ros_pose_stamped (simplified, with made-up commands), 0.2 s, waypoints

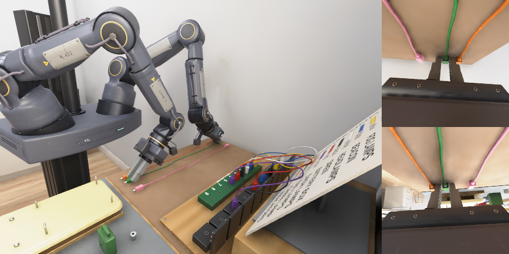R 362 -53 16, -17 -69 -71, 97 -25 0, 16. L 472 386 16, 17 69 -71, -97 24 0, 16. Base. Camera 760 -419 382, -45 83 -34, 86 50 7
right_pose: {position: {x: 0.3619, y: -0.0533, z: 0.0156}, orientation: {x: 0.730, y: 0.567, z: -0.301, w: 0.236}}
right_gripper: {position: 0.0157}
left_pose: {position: {x: 0.4722, y: 0.3864, z: 0.0156}, orientation: {x: -0.571, y: 0.726, z: 0.236, w: 0.302}}
left_gripper: {position: 0.0157}
base: {forward: 0.0000, left: 0.0000, turn_left: 0.000}

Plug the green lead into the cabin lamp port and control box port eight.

right_pose: {position: {x: 0.3619, y: -0.0526, z: 0.0147}, orientation: {x: 0.730, y: 0.567, z: -0.299, w: 0.235}}
right_gripper: {position: 0.0158}
left_pose: {position: {x: 0.4719, y: 0.3863, z: 0.0153}, orientation: {x: -0.571, y: 0.728, z: 0.235, w: 0.298}}
left_gripper: {position: 0.0158}
